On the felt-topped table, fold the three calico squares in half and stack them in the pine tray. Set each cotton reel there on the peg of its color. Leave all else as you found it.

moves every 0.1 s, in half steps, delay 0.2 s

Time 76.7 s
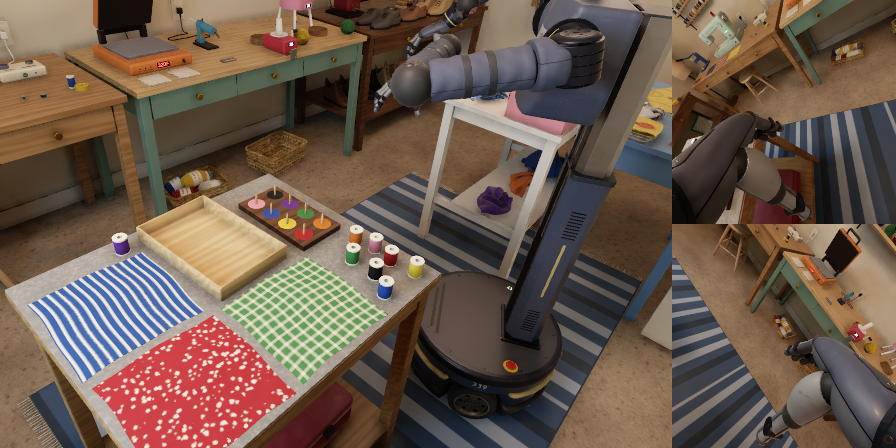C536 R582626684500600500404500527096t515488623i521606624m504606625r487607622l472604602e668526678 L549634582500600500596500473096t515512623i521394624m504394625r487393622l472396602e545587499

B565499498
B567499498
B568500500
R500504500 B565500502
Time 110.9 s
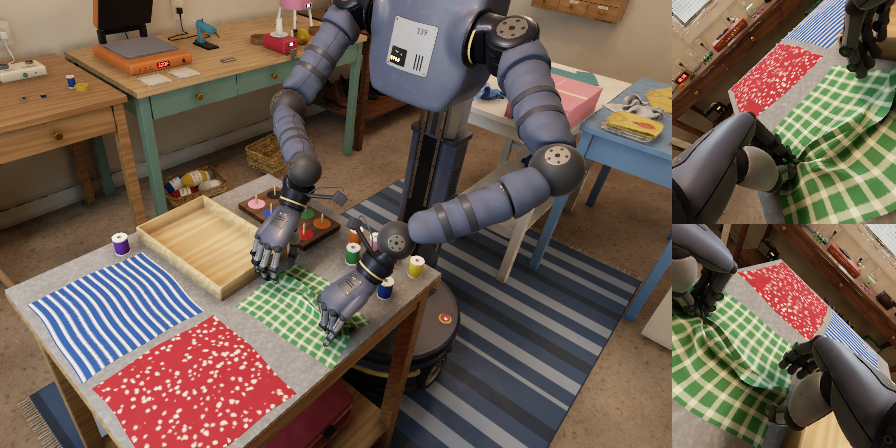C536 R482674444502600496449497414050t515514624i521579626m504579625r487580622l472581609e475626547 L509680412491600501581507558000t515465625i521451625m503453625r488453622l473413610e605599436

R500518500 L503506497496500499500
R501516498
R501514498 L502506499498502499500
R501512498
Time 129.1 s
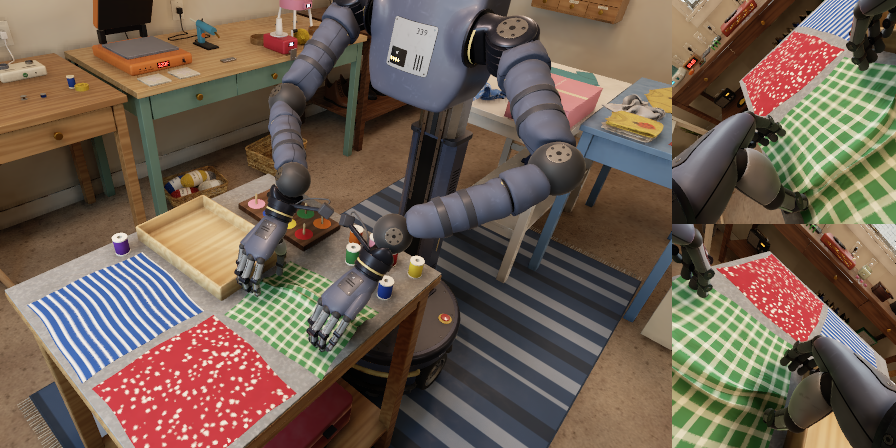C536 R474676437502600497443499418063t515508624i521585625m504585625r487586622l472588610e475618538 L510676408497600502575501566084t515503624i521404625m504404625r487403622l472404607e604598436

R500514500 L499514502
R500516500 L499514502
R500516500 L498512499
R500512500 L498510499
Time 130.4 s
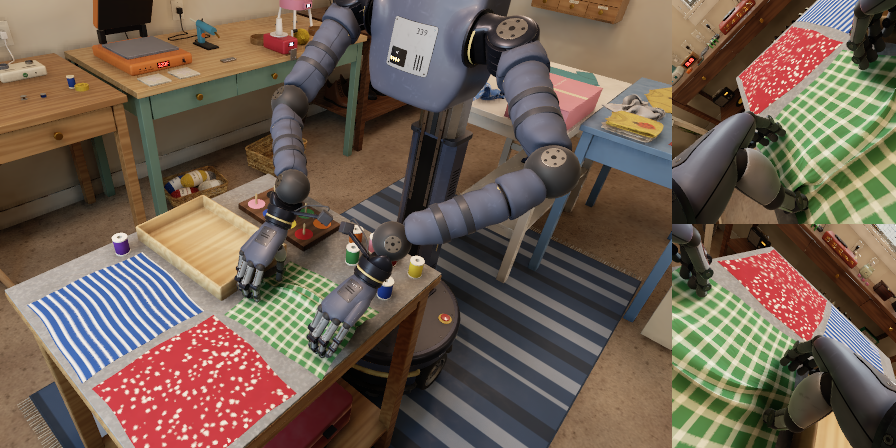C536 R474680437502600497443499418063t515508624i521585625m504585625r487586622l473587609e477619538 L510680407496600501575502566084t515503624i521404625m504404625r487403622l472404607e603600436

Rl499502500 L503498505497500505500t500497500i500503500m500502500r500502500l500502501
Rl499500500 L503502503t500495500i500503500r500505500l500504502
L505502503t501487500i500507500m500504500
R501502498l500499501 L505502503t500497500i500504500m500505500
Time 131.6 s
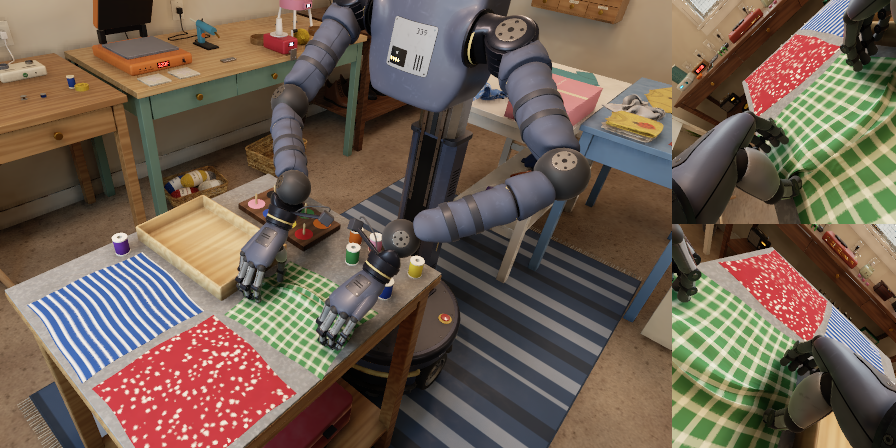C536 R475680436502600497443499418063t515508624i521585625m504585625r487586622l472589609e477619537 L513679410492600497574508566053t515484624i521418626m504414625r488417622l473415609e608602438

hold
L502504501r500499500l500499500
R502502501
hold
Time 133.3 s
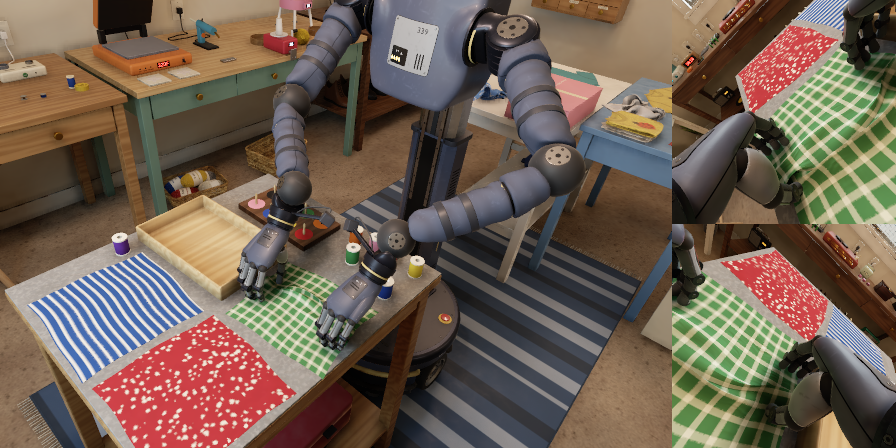C536 R476680437502600497444499417044t515520624i521577625m504581625r487580622l473581610e478619537 L513680410497600502575501566049t514486624i521424625m504421625r488422622l473421609e604600437

R499512502500500500500t499497502i500498500m500494500r500494500l500494500 Lt500501502i500504501m500507501r500509500l500509500
Rt498484505i500505501m500499501r500499500l500499500 L505512503t499508505i500500501r500508500l500508500
Rt497476507i500510502m500503502r500502500l500502500 L503514503t499511504i500497501m500502501r500503500l500503500
R499512502500502500500t498481505i500508502m500500502r500500499l499500500 Lt499513504i500494501m500500501r500499500l500499500
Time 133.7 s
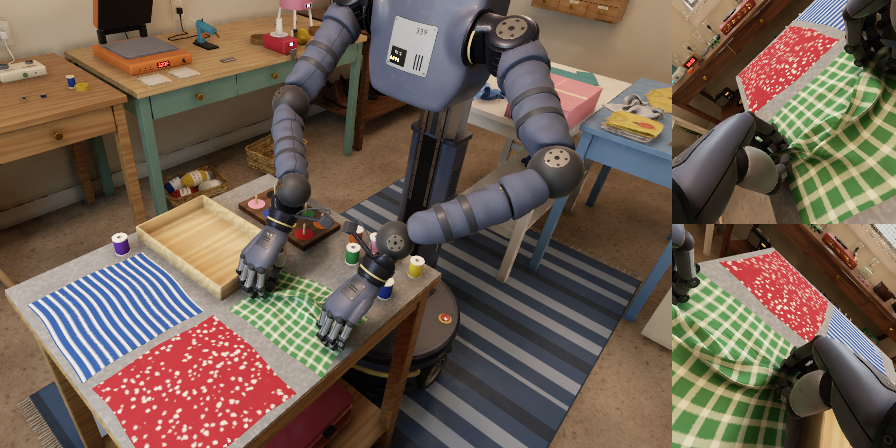C536 R475681436502600496444497417005t518546617i521562623m504570623r488571622l473573609e478619537 L512681409496600501575502566005t517454617i521439623m504430623r488430622l473428609e604600437

R499514502m500500502l500499500 L503518503t499515504i501492502m500499502r500496500l500496500
Rt499493502i500499500m500499501r500496500l500498500 L503518503502500501500t499511503i501495502m500500502r500499500l500498500
Rt500498502m500501501r500495500l500494500 Lt499511503m500501502
Rt500506500i500495499m500499500 Lt498512503i500498501
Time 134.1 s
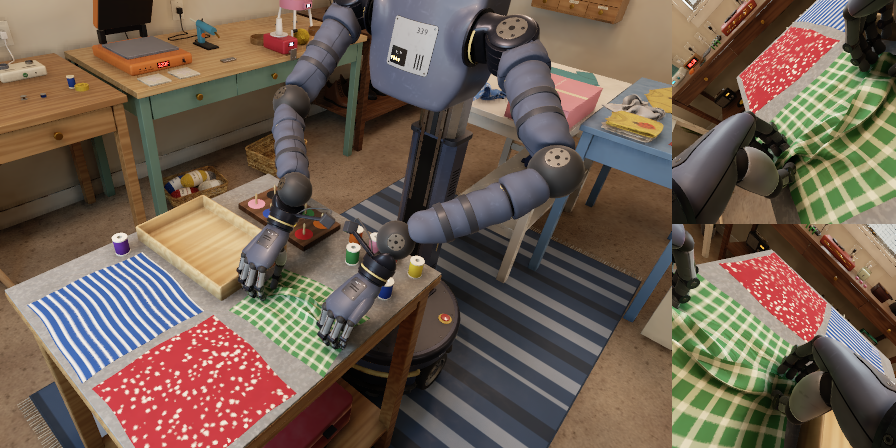C536 R475681436501600495443496418025t516531622i521571625m504570625r488571621l472574609e478619537 L512681409496600500575503566016t516465622i521435624m504432624r488431622l472430609e605600437

Rt501512497i500492498m500496499r500497500 Lt498513503i500498501
R498518501500500500500r500498500l500498500 Lt498514503i500499500m500500501
Rt501506498r500498500l500498500 Lt498515503
Rt500498501i500500501r500498500 Lt498515503i500501500m500499501
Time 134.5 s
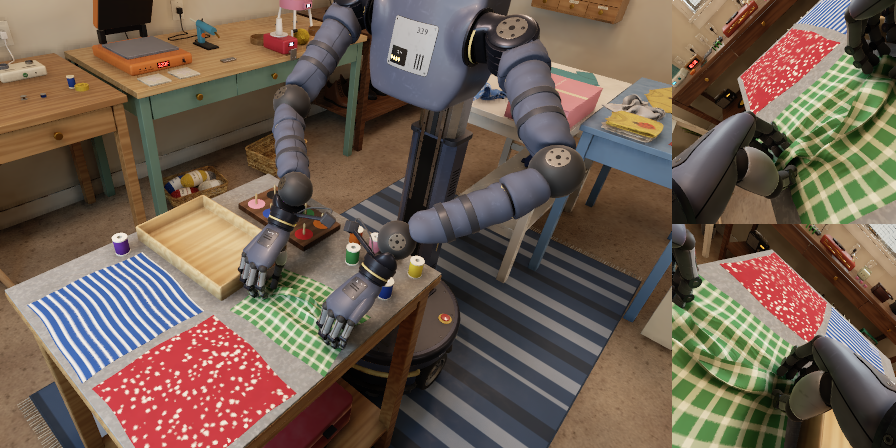C536 R475681436501600495443497418018t515535623i521566624m504570625r488566621l472568609e478619537 L512680409495600500575504566021t516468623i521432626m504433625r488432622l472429609e605601437

Rt499494502i500502501m500499501 Lt498516503m500498501
Rt499493502i500503501r500499500l500499500 Lt499517502
Rt499493503r500499500l500498500 Lt499518502
Rt499493503r500499500 Lt499519502
Rt499493502 Lt499518502m500498500
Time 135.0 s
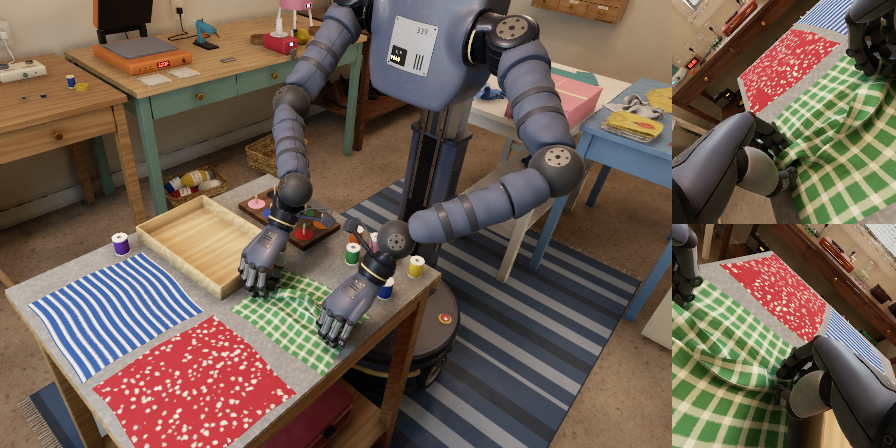C536 R475681436501600494444495417012t516539621i521564624m504568624r488564621l473566609e478619537 L512680409495600501575503566022t515469624i521432626m504433626r488432622l472429609e605600437

Rr500499500 Lt499518502
Rt500496501i500499500m500498500 Lt500504502i500506500m500506500r500505500l500505500
R499514504t500503499i500496499m500497500 Lt500499501m500506500
Rt501510497i500492498m500495499e489494501 L508522502498500499500t500497500i500507499m500506499r500505500l500505500
R498512501502500501500t501511496i500492498m500494499 L506520502t500497500i500507499m500506499r500505500l500506500
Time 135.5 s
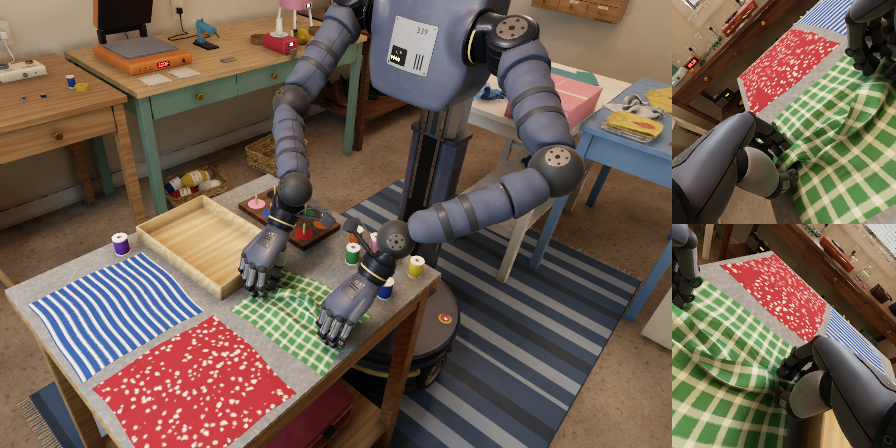C536 R475681436501600494444495418015t516537622i521565625m504568624r488562621l473564609e478619537 L512680409495600501575503566024t515472624i521434626m504433626r488433622l472430609e605600437

R498512499500500500500t501509497e487492501 Lt500497500m500506500r500505500l500506500
Rt501507498i500495499r500499500l500499500 L502520499499500502500i500504500m500505500r500505500l500506500
R500512500500500500500m500496499r500498500l500498500 Lt500502500i500504500m500505500r500505500l500506500
L502520499498500501500i500504500m500506500r500505500l500506500
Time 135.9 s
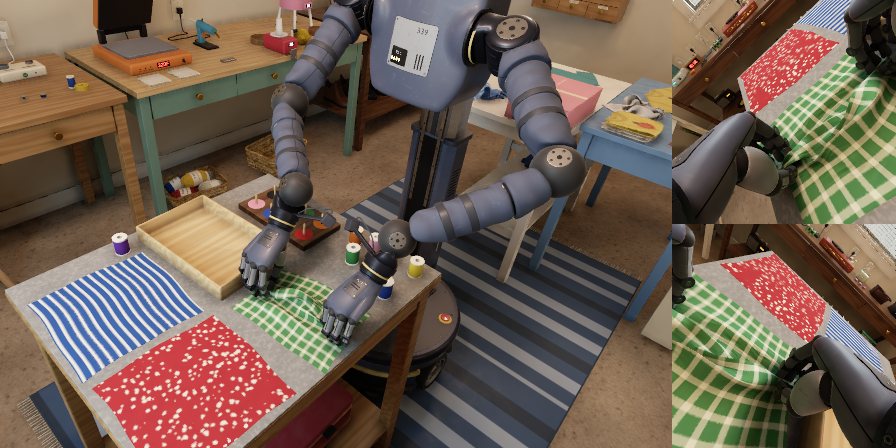C536 R475681436500600494444495417003t516544620i521560623m504565624r488562621l473564609e476618537 L513680410495600500575504566011t515468624i521443625m504441625r488440622l472438610e605601437

R498510499500500500500t501507498i500494499m500497500r500498500l500498500 Li500504500m500505500r500506500l501506500
Rt501507497i500493498r500498500l500498500 Li500504500m500506499r500506500l501506500
R498512499499502502500t501508497m500497500 L504520499500500500500i500505500m500506500r500506500l500506500
Ri499493498r500498500l500498500 Li500505499m500506499r500505500
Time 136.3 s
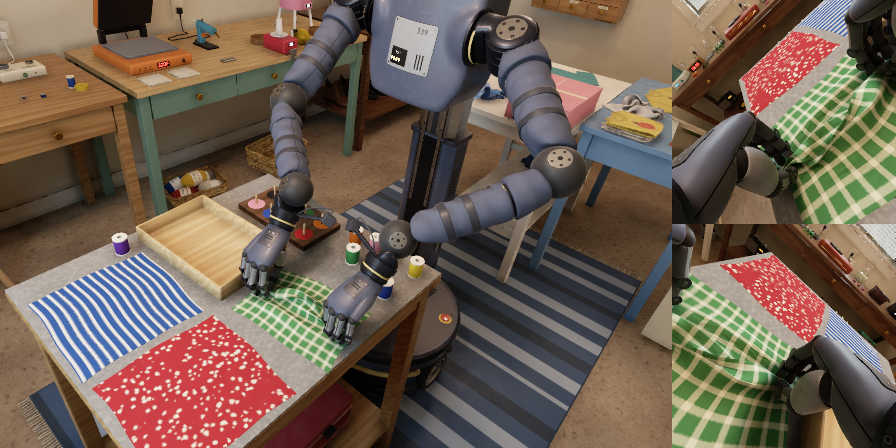C536 R475681436500600493444494417001t516545621i521560624m504561624r488560621l473562609e475618538 L512680410493600499575506566008t515470624i521447625m504447626r487447622l472446610e606601437

Lt500498500i500501499m500501499
Rt501508497i499492498m500497499 Lt501489498i499505498m501502498
Rt501509497l499499500 Lt501482495i499508497m501504498
Rr500499500 Lt502479493i499510496m501505498
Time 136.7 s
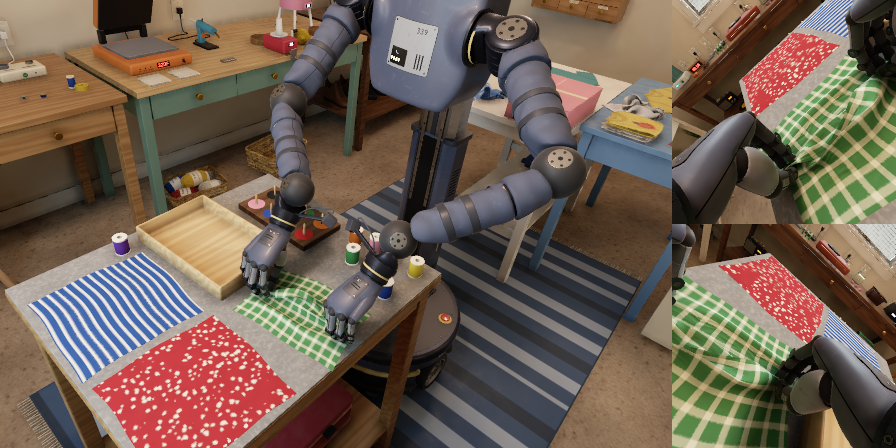C536 R475681436499600492443493418000t516545621i521560624m504560624r488558621l473560609e476619538 L512680410493600499575506566004t515470624i521451625m504451625r487452622l472451610e606601437

Rl499499500 Lm500506498
Rt502510496i500491497m500498499r500499500l500499500 Li498510496
hold
Lt502481494
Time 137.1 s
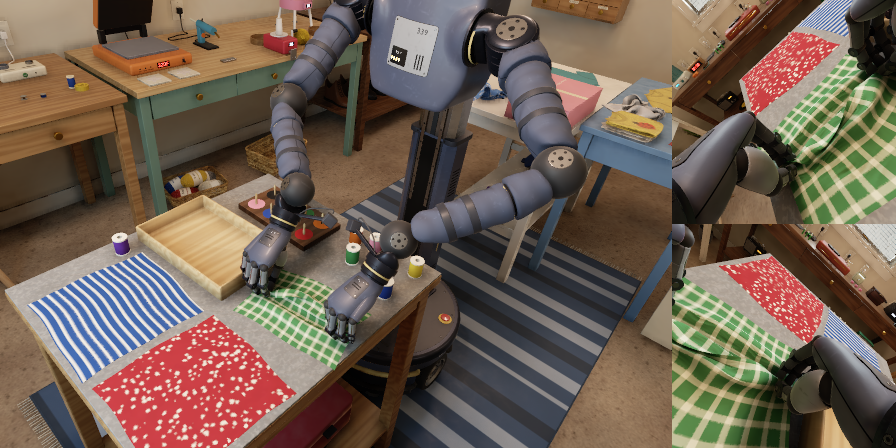C536 R475681436499600492443493418000t515545621i520560624m504559624r488557621l473559609e476619538 L512680410493600499575506566000t516466624i522451625m504451625r487453622l472452610e606601437

Lt502480493i499511495m501506497
R498510499 L504518499i499512495
R498508499 L504514499
R498502499 L504510501
R498496499 L504502501t501479493m500507497
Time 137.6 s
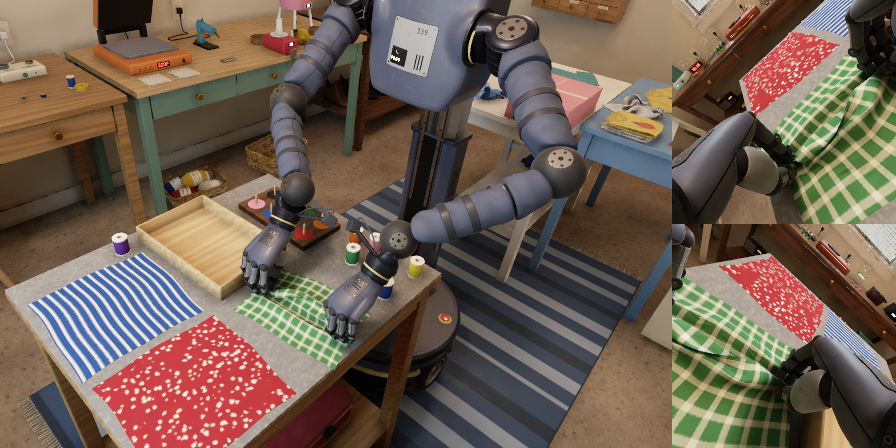C536 R475681436499600492443493418000t515545621i521560624m504559623r488556621l473558609e476619538 L512680410493600499575506566000t516466624i522451625m505451625r487453622l472452610e606601437

R498488499t501509497m501498500 L502494501
R498480499t501503499i500495499m501499501 L500484500
R498474499t500499501i500497500m500500501r500499500l499499500 L500474500i498512495m501508497
R500472500i500496499m500499500 L500472500
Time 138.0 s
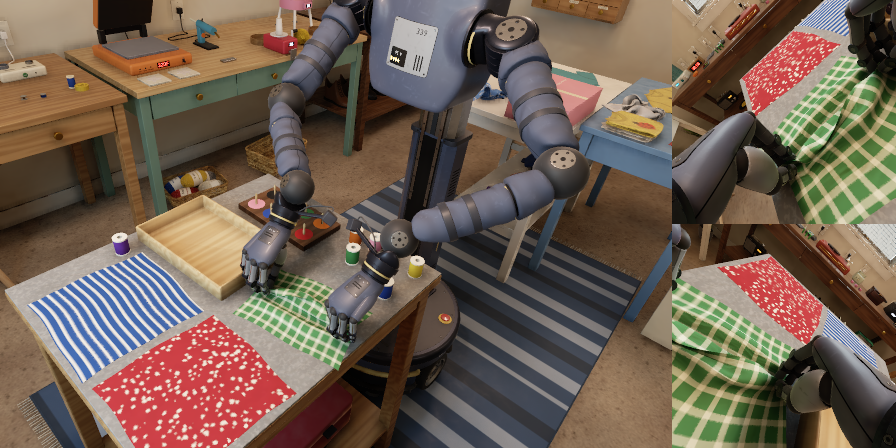C536 R475679436499600493443493418000t516545621i521559624m504559624r488556621l473558609e475618538 L513679410494600499575506566000t515466624i522451625m504451625r487453622l472452610e607601437

R500472500t500502500i500496499r500498500l500498500 L500472500
R500474500t500503499i500496499m500498500 L500472500t501478492
R500474500500498500500t500504498 L500474500
R498472499t500505498i500496499r500499500l500499500 L498474499
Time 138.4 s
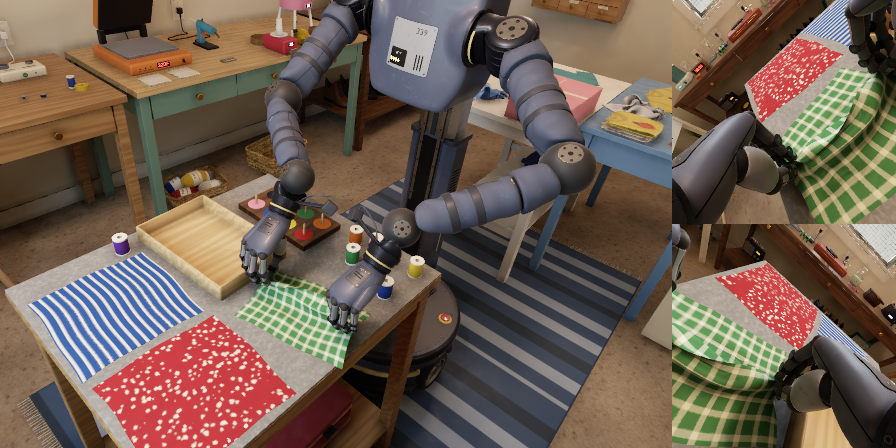C536 R475672436499600492443493418000t516544623i521557625m504559625r488555621l472557609e472617539 L513672410493600499575506566000t516466624i524452625m505452626r487453622l472452610e609598436

R498470499500498500500i499495499m500498499 L496472499
R498472499500498500500t501506498e482480499 L494472498
R498472499500496500500 L492472498500498500500
R496472499500494500500t501507497i500495498m500498499r500499500l500499500 L493472496
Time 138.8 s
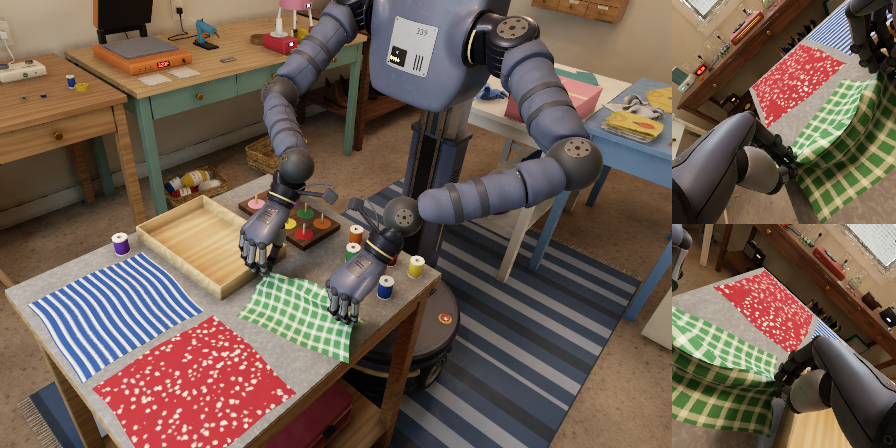C536 R475666436499600492444493417000t515543622i521557625m504558625r488554621l473556609e470615539 L512666409493600499575506566000t516466624i524452625m505452626r487453622l472452610e610595435

R496474501501494498500t501508497 L491474495499498502500
R496474501501494498500 L491474495e498480493
R496474499500494500500t501508497i500494498 L491476495498498499500
R496478499500494500500 L493480496
